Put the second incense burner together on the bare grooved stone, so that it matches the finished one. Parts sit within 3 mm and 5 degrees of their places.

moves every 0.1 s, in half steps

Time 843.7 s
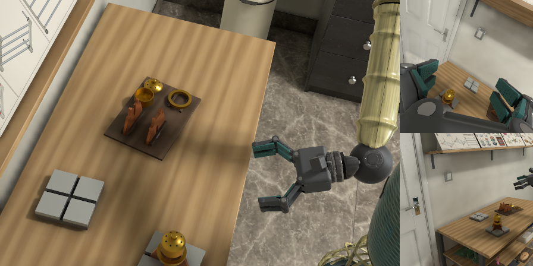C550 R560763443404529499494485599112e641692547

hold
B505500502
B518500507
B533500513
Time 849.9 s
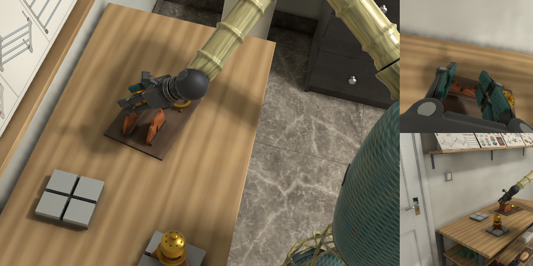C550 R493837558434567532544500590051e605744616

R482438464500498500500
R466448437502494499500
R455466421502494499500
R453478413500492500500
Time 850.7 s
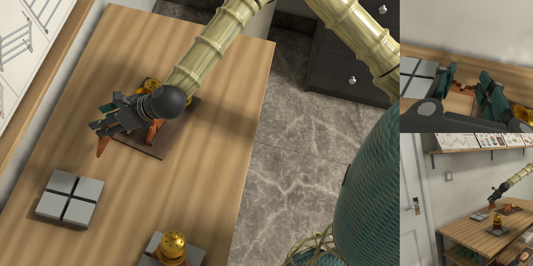C550 R475827525431568526535500594051e589739594

R452504409500490500500
R452506409500492500500
R453506411499492502500
R453506411499492502500
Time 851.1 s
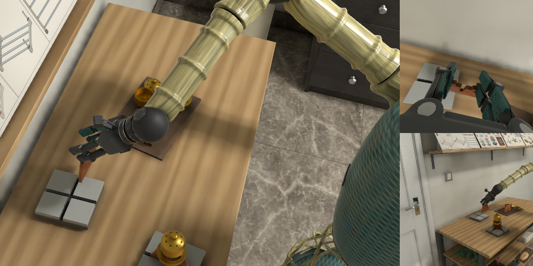C550 R464828505430568521529500596051e578743578

R456508417501492502500
R460512424501492502500
R469514442498494501500
R482512464498496501500
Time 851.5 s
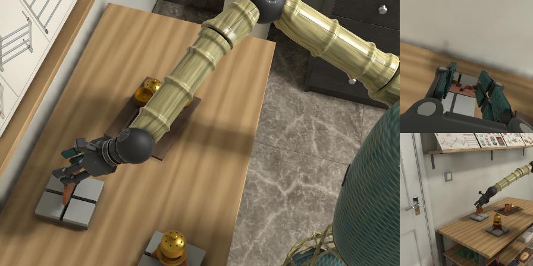C550 R456831490429568518525500597051e571748565

R491508484
hold
hold
hold
R502500499
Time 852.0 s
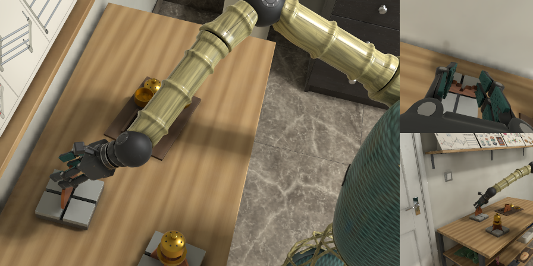C550 R455832489429568517524500597051e570749564

R504506499
R504510499502500501500
R502510499
R500510500
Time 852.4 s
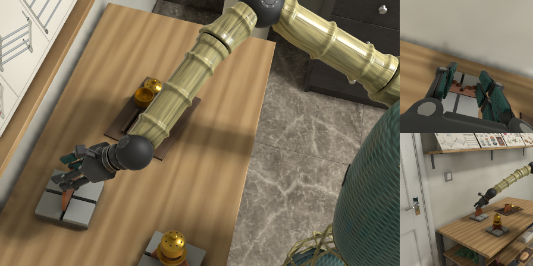C550 R456834489428567518524500597051e569750563

R501510502
R500510500
R500510500
R500510500
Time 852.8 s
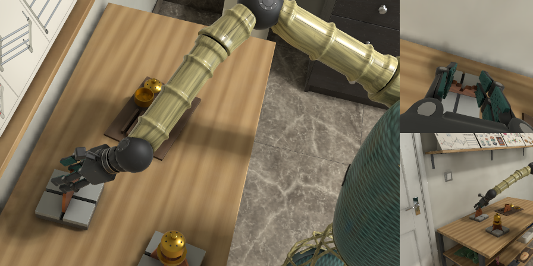C550 R456836489428567518524500597051e569751563

R500510500
R500510500
R500510500
R500512500
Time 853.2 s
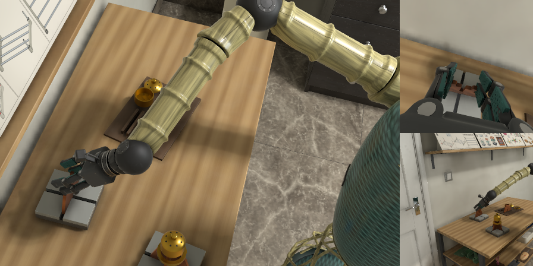C550 R456839489428567518524500597051e568753563

R502512499
R502512499
R500500500
hold
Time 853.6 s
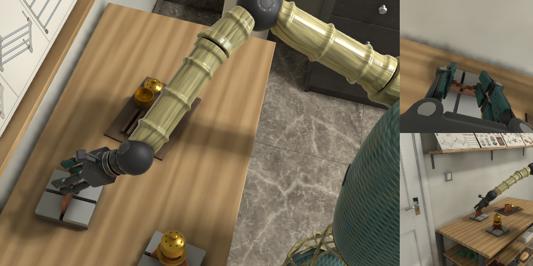C550 R456839489428567518524500597051e568753563

hold
hold
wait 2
R500502500500500500523
hold
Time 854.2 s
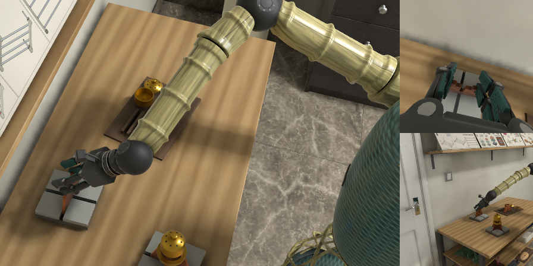C550 R456839489428567518524500597051e568753563

hold
hold
R500494500
R504476505
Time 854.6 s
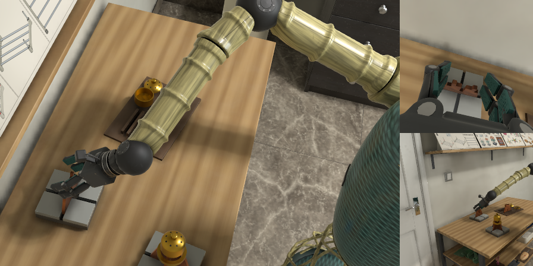C550 R456839489428567518524500597074e568753563

R512454513499500498504
R530448535499502498500
R549454559500506500507
R560468573500508500500
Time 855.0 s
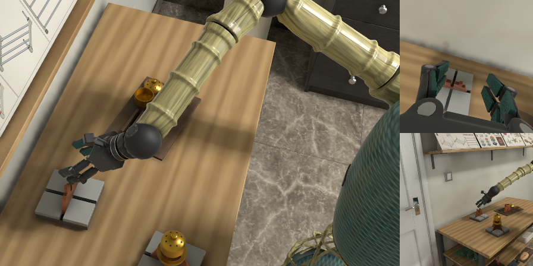C550 R462829496429567519526500597082e574745571

R563480576499508498503
R563490576499508498500
R564496580499508498504
R566500581499508498500
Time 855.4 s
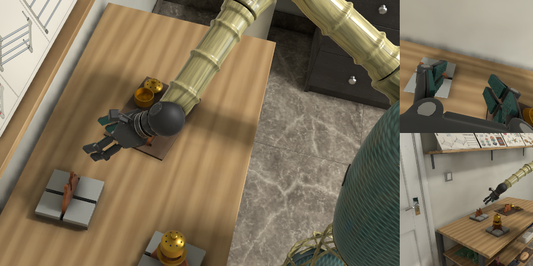C550 R476826513430568523531500595089e584739587

R566502579501510498503
R565504578501510498500
R565504578499508498504
R566504581499508498500
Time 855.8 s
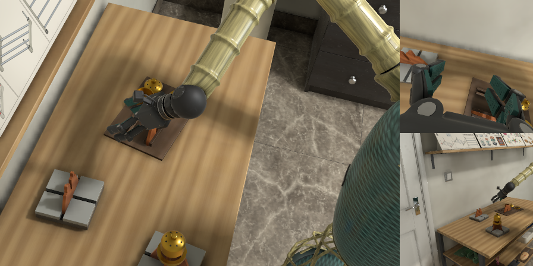C550 R490826531432568527537500593096e596735601

R566506579499510498503
R562510574499508498500
R557512569501508498500
R544514554
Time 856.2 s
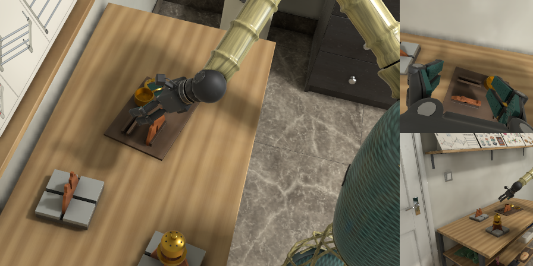C550 R504828547434569531542500591099e608735614

R527516532499504498500
R513512515
R504504505502502499500
hold
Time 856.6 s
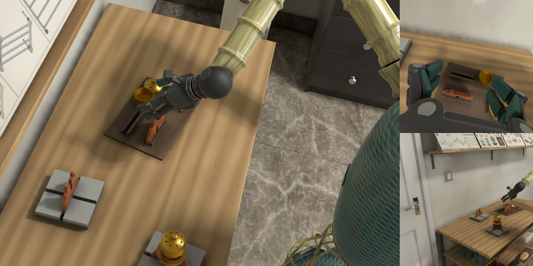C550 R508830552435569532544500590099e611736617

hold
R509522493500500500473
R516544491
R511550493
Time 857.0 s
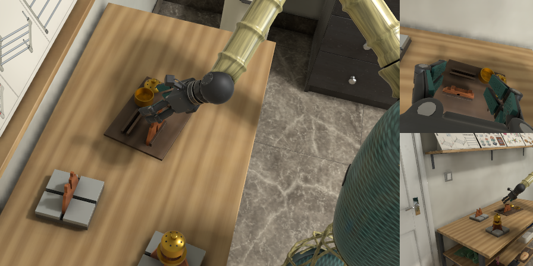C550 R510835551435569532544500590080e610738617

R503544497500500500490
R502528499
R500512500
hold
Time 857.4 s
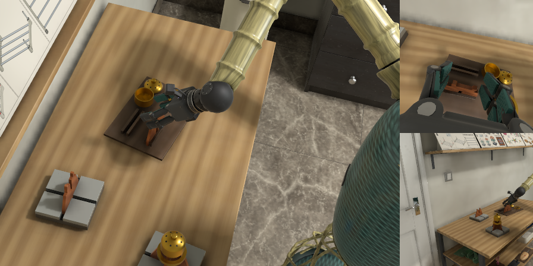C550 R510841551435569532544500590070e607741617

hold
R500500500500500500468
hold
hold
